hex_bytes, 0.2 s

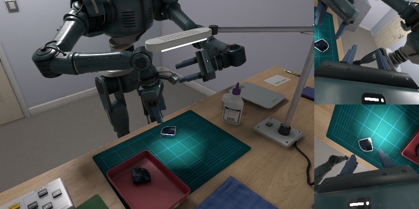R 2 437 629, 26 97 0, -16 5 -99, 65. L 78 347 763, -95 31 4, -11 -46 88, 56. Camera 535, -2 54 84, 100 3 0

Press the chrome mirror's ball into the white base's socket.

done
